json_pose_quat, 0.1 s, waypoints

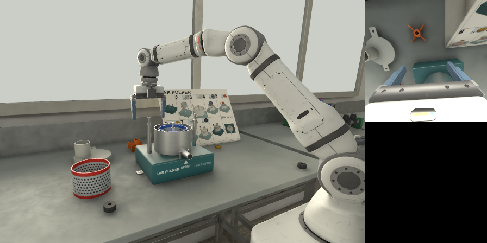R 640 293 174, 4 1 -100, -5 -100 -1, 108. Camera -162 568 332, 86 -46 -21, -47 -88 2
{"arm": {"position": [0.640, 0.293, 0.174], "rotation": [0.004, -1.000, 0.023, -0.021], "gripper": 0.108}}

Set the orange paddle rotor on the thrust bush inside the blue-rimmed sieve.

{"arm": {"position": [0.709, 0.312, 0.137], "rotation": [0.003, -0.999, -0.037, -0.036]}}
